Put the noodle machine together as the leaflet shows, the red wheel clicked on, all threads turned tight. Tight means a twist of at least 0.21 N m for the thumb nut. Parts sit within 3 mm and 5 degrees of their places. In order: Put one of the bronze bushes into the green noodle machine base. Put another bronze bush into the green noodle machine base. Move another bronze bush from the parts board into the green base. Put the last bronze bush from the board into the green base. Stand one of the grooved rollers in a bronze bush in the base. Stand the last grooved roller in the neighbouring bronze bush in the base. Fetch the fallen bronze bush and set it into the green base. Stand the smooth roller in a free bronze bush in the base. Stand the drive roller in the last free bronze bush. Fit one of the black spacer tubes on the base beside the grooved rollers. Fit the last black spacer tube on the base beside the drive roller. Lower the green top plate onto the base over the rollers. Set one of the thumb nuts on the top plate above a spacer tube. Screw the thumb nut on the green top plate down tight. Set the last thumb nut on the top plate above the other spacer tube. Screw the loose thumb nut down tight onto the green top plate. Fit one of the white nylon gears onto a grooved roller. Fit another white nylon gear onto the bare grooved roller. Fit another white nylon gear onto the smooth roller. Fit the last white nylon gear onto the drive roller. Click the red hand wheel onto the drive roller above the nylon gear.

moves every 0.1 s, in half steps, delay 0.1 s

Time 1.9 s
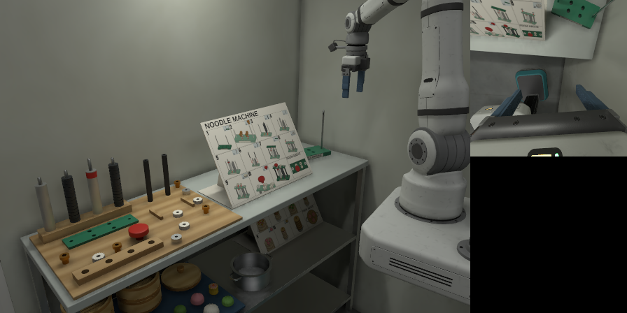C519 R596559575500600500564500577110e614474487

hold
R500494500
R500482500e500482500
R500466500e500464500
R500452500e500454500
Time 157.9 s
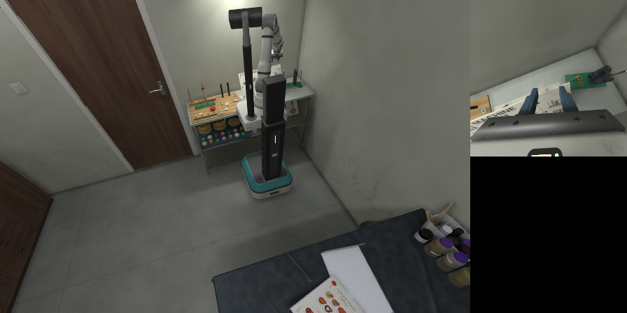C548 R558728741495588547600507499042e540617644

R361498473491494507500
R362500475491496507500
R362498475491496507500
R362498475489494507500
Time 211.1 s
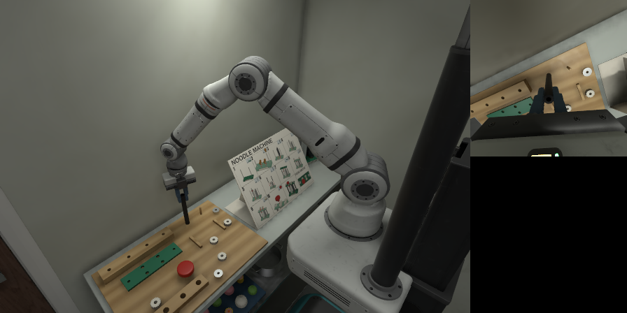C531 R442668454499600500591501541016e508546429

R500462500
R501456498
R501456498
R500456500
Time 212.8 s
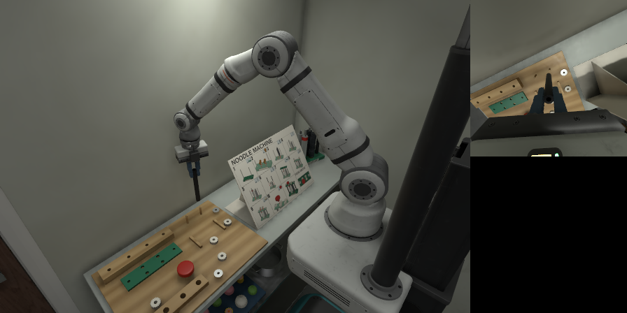C531 R459645468498600500591502541016e528529432

R601466583
R601468583
R601468583501502498500
R598468584
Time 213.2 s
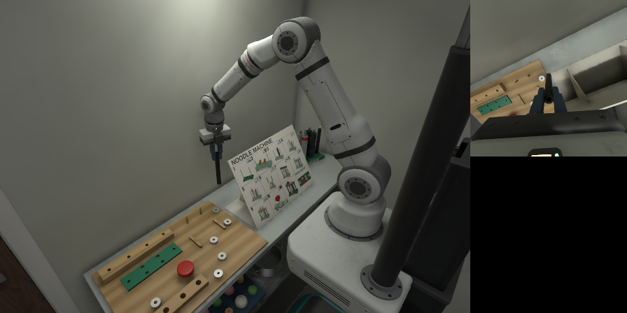C531 R480638486498600500591502541016e541524437

R598466584
R599466582
R601468583
R600468585
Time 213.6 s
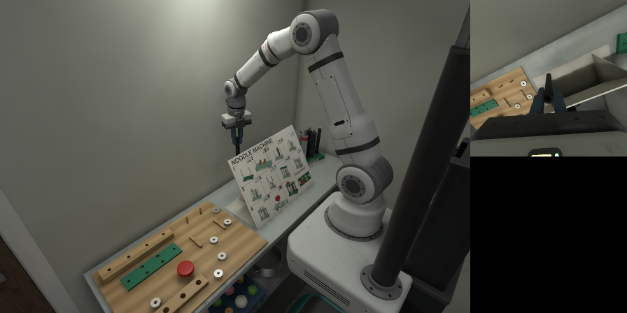C531 R501631503498600500592501540016e552522442

R598466584
R599468582
R599468582
R598468584
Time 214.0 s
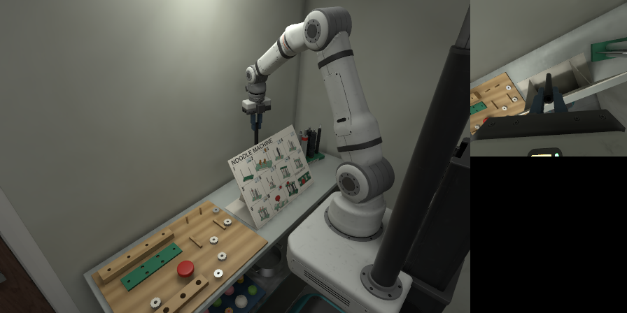C531 R522624521498600500592501540016e560522447

R598466584
R598466584
R598468584
R598472584
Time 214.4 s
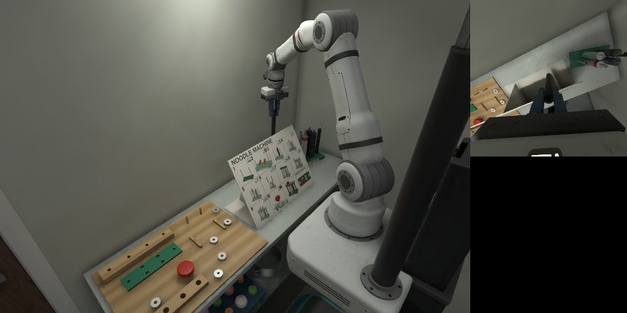C531 R543617539498600500592501540016e568525456

R594480578
R583492568
R565504556
R539518535
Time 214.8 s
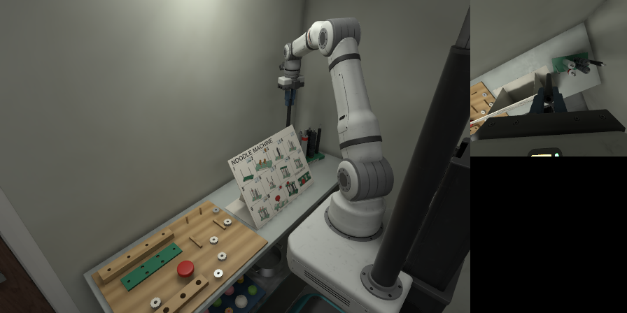C531 R562614554498600500592501540016e574532466

R519524517
R506514505
hold
hold
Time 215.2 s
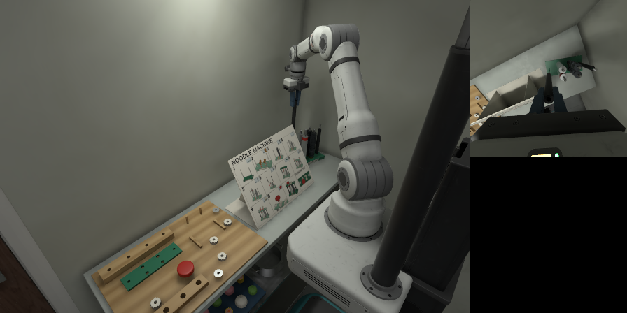C531 R566618558499600501592501540016e575534468

hold
R500500500
R502502496
R503506493
R504506491
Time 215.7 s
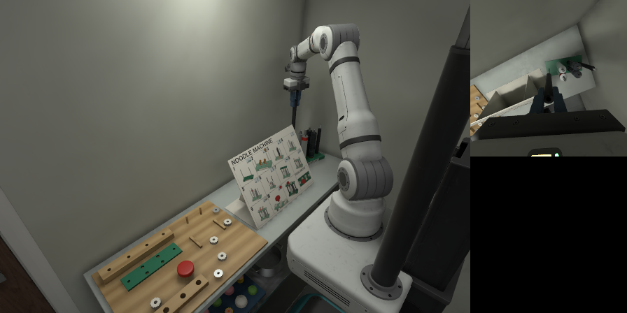C531 R566618557499600501592501540016e575533467

R504506491
R504506491
R503506493
R504506491
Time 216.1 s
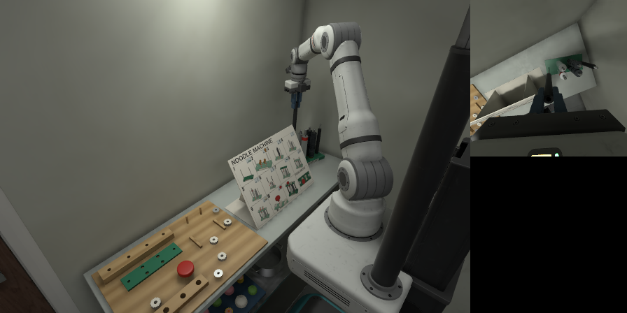C531 R567620556499600501592501540016e576532466

R504508491
R503508493
R500510496
R498510499
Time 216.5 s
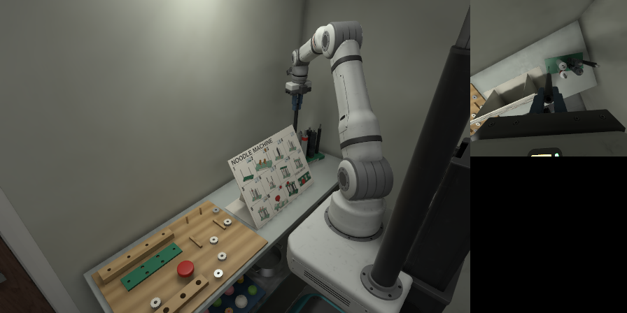C531 R568622554499600501592501540016e576532466

R498510499
R496510498501500498500
R495510498
R495508498501500498500
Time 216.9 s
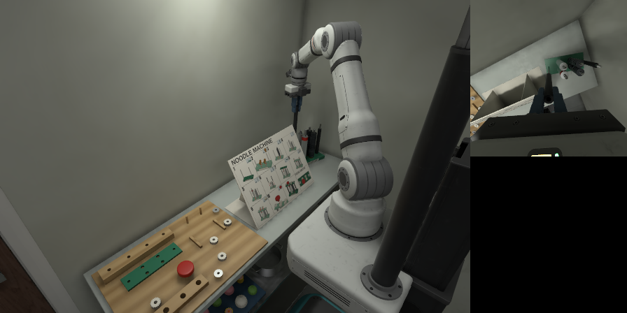C531 R567624554500600502592499540016e575532466

R495510496501500498500
R495510496
R496510498
R498510499
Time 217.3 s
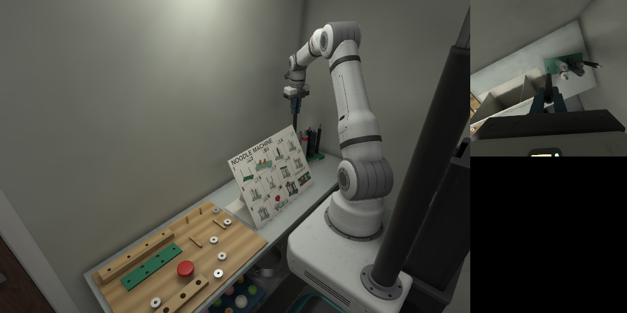C531 R567626554502600503592497540016e574532466

R498512499
R498510499
hold
hold
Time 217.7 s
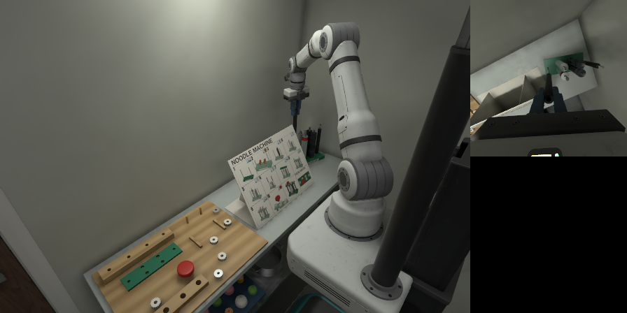C531 R567628554502600502592497540016e574533467

hold
R500514500498500505500
R504530502496500509500
R504552502
R500566500
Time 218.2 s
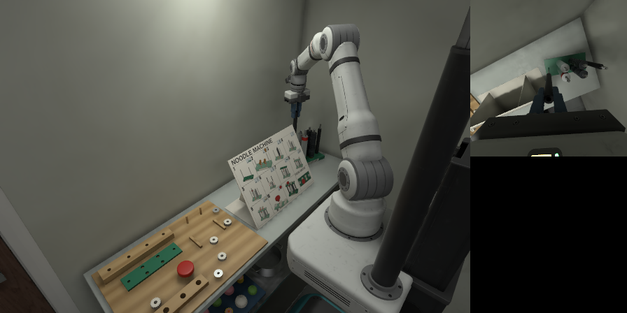C531 R567634554499600501592501540016e575535469

R498578499
R498582499
R498584499
R498580499
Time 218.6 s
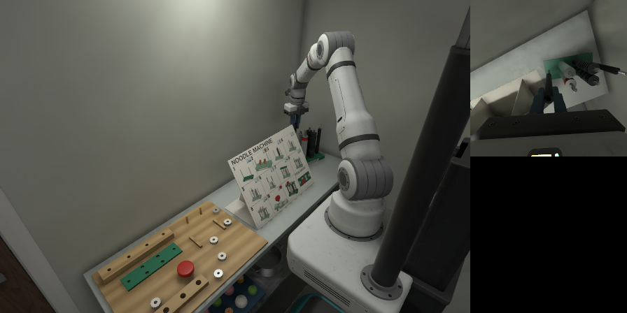C531 R567651554499600501592501540016e575541475

R498568499
R498556499
R498542499
R498530499
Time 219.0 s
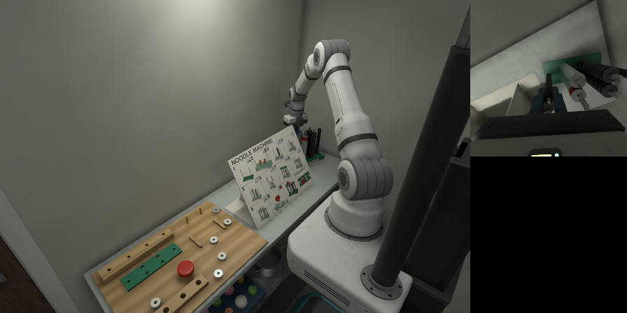C531 R567663554499600501592501540016e574547480

R498518499
R498512499
hold
hold
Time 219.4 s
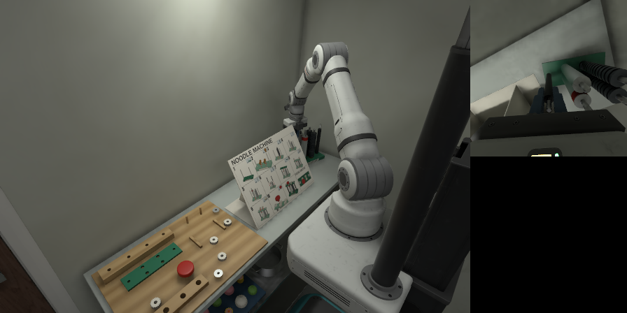C531 R567666554499600501592501540016e574548481

R498500499
hold
R498500499499500502510
hold
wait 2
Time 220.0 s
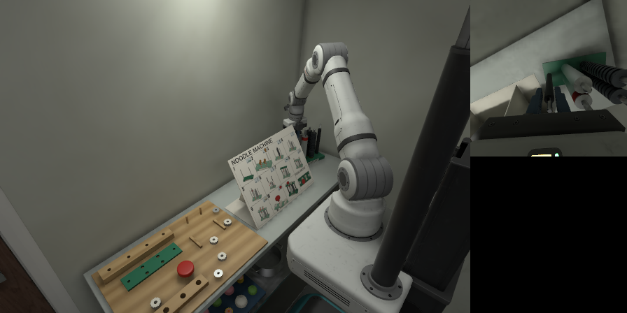C531 R567666554498600501592501540026e574548481

R501496498
R500474500
R500444500
R500410500
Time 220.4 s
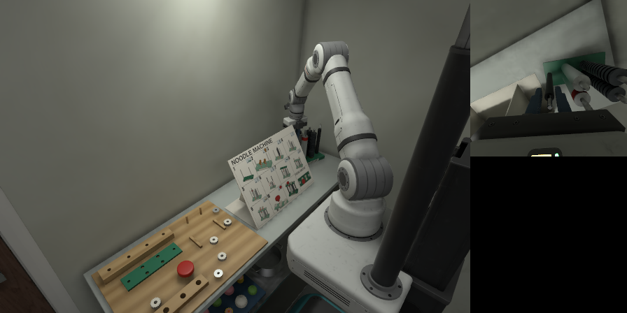C531 R567660554498600500592502540026e575546479

R501388498
R497376497
R491380491500502500500
R475402473500508500500
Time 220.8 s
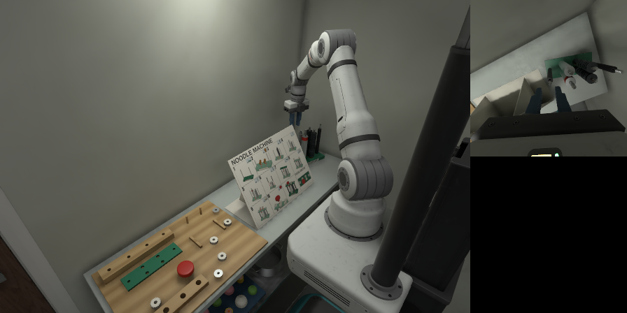C531 R566636553498600501592502540026e575535469

R453430453500512500500
R431460429498516499500
R414482413497520501540
R407494405497522501540
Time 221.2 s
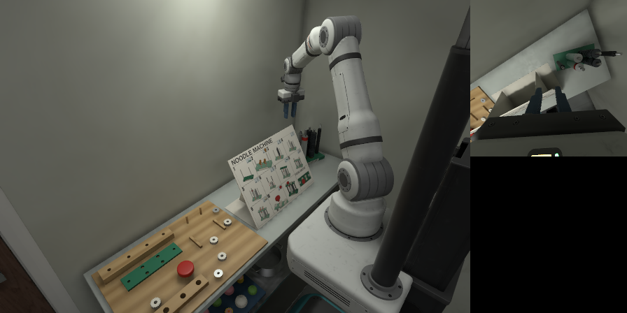C531 R550626537498600500596502527026e570526457

R407498405500522500540
R407500405500522500539
R405500404497522501500
R405500404497522501500
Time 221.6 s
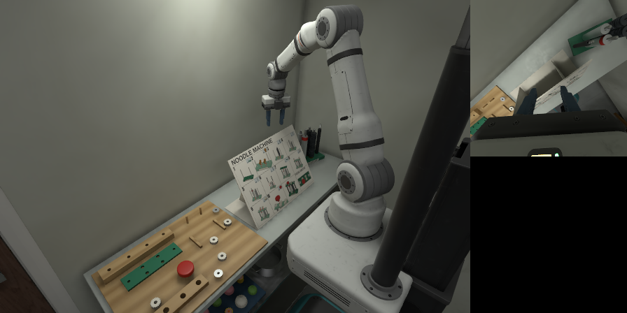C531 R531625517498600500599501511061e564520444

R405502404497522501500
R405500404499522502500
R404500406499522502500
R404500406499522502500
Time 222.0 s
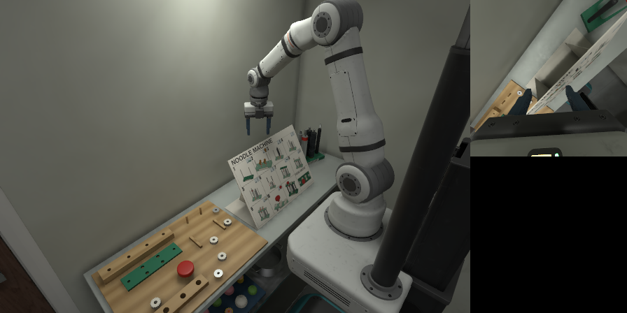C531 R513626499498600500600502497068e559516434

R404500406497522501500
R404500406497522501500
R404500406497522501500
R404502406500522500500
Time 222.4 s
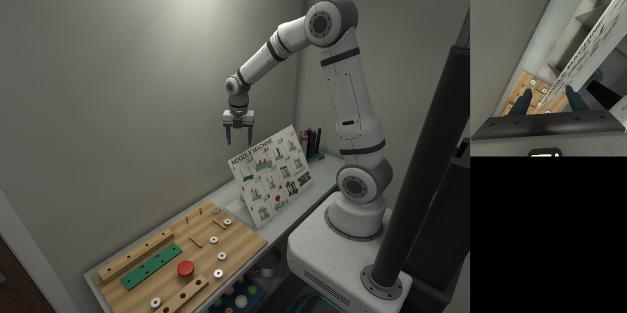C531 R493626479499600500598501480068e552516427

R404504406500522500500
R406518407499520502500
R409534410497520501500
R413556417497520501500
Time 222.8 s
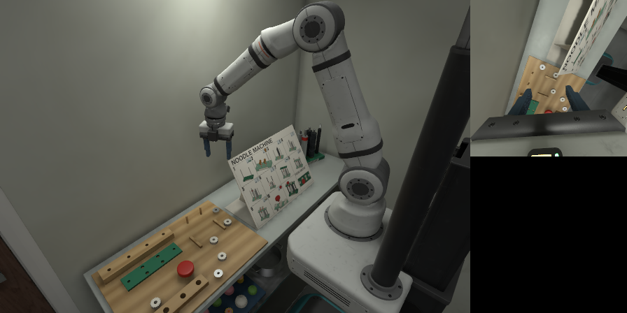C531 R474629460499600500594501466068e542518422

R416570420499520502500
R419576422499518502500
R419576422499518502500
R420578424499518502500
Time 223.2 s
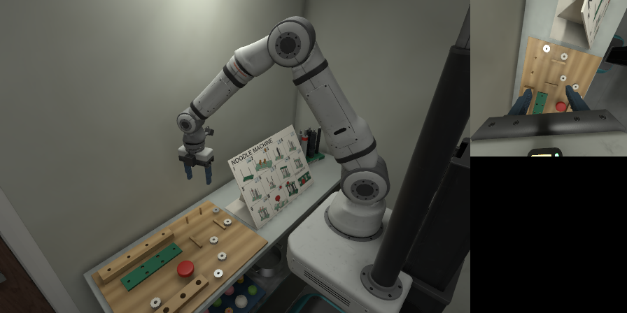C531 R457644443499600500588501453068e526527420

R420580424499518502500
R420580424499518502500
R419578422499518502500
R419578422499518502500
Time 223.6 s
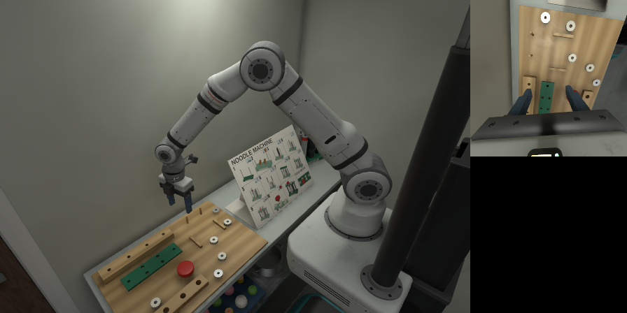C531 R440661426499600500581501442068e510539414

R420578424500518500500
R422580425500518500500
R423580428499516502500
R437576441499514502500
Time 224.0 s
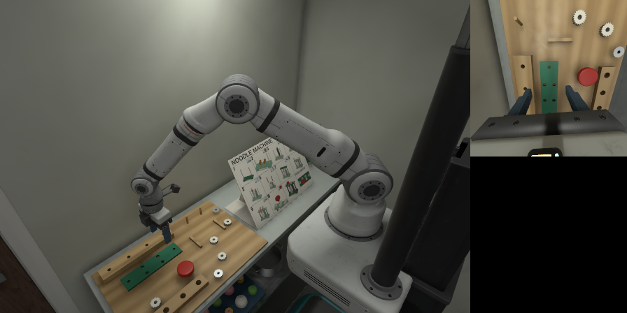C531 R424677410500600500573500432068e495557406

R454572457499510502500
R473564477499506502500
R488552492
R498530499
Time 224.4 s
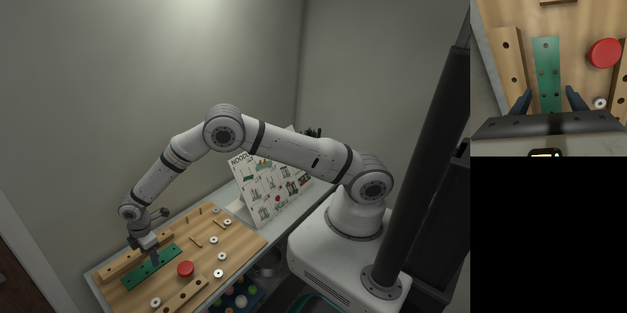C531 R418691404500600500569500428068e489570403

hold
hold
hold
R502510501
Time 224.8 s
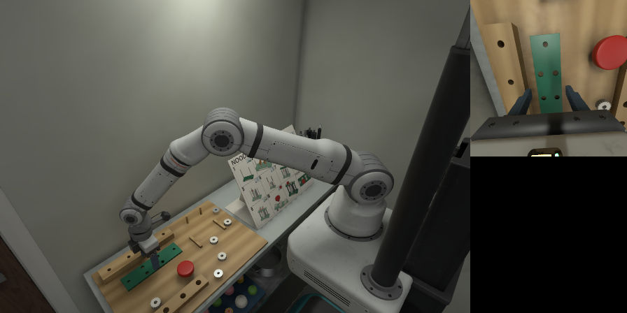C531 R418692404499600500569501428068e488571403

R504520502
R504524502
R502520501
R502516501
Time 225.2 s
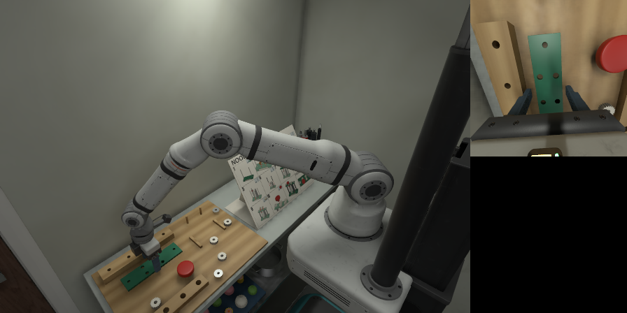C531 R419697404499600500569501428068e487573403

R500510500
hold
hold
R500498500500500500460
R500500500500500500460
